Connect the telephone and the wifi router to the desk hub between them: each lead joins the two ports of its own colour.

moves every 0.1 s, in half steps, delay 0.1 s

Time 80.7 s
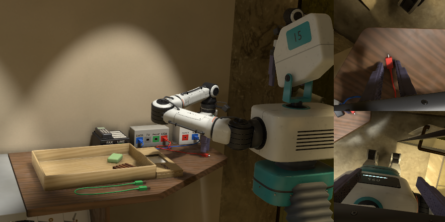C513 R618573718500600500594500535128e684540732 L545656748498600501459500409026e497601692

L500524500502500501473
L500514500
hold
hold
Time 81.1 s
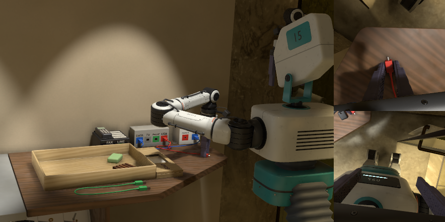C513 R618573718500600500594500535128e684540732 L545659748497600502459500409015e497602692

hold
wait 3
L498484503500494500500
L495468508500486500500
L491452515500472500500
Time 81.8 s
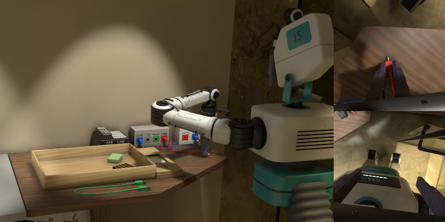C513 R618573718500600500594500535128e684540732 L544656749497600501464500407014e497601692

L488444523500456500500e511468512
L486460527498438499500e511472512
L485482528500426500500
L484492530500422500500
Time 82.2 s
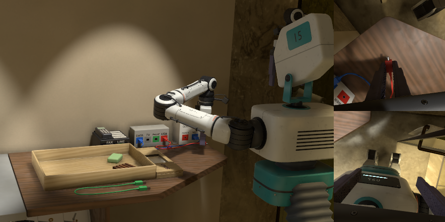C513 R618573718500600500594500535128e684540732 L541647755498600500509500400015e500595695

L484496530500420500500
L484498530501420498500
L484498530503420499500e510488511
L484496530502420501500
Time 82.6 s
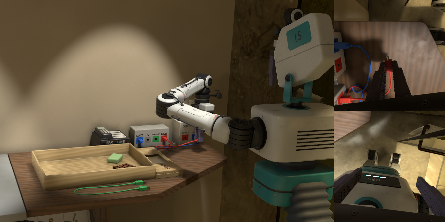C513 R618573718500600500594500535128e684540732 L538647762499600499565500424015e502594698

L484494530502420501500
L484498530503420499500
L484498530503420499500
L484498530501420498500
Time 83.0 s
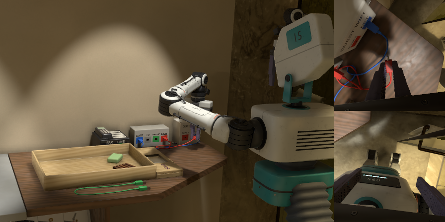C513 R618573718500600500594500535128e684540732 L534646768500600499597500477015e505593701

L484502533500422500500e515492514
L482514536502430501500e516496517
L484526537502440501500e514506516
L487530529502460501500
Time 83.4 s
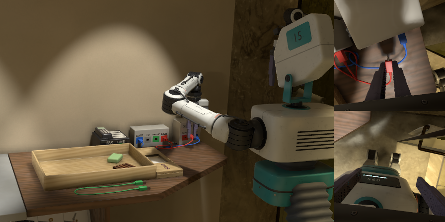C513 R618573718500600500594500535128e684540732 L530649776500600499595500530015e509593705

L491524522502478501500
L494514510
L498504503500498500500
L500500500
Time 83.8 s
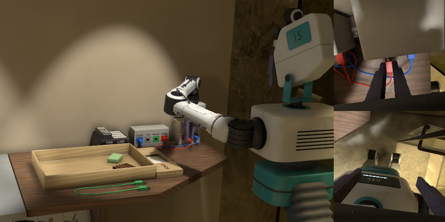C513 R618573718500600500594500535128e684540732 L529652779500600500592500540015e510595707

hold
hold
hold
L496500510
L493500519
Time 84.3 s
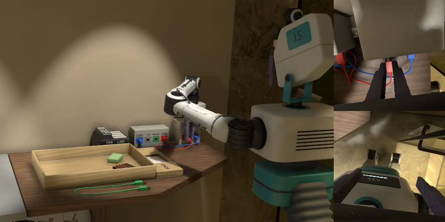C513 R618573718500600500594500535128e684540732 L529652780500600500592500540015e510595708

L493500522
L492500521504500500500
L491500518
L490500520506500501500
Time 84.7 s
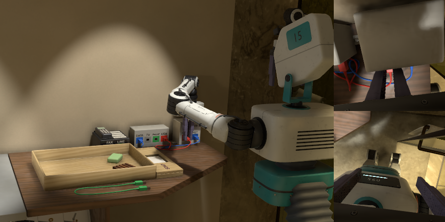C513 R619573718500600500594500535128e684540732 L527652783500600500592500540015e513595710

L489500526507500504500
L487500529
hold
hold
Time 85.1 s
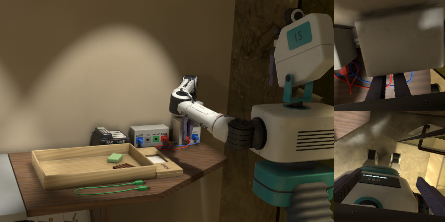C513 R619573717500600500594500535128e684540732 L527652785500600499592500540014e515595712

L494500513506500501500
L497500505504500500500
L500500500503500499500
L501500498500500500500
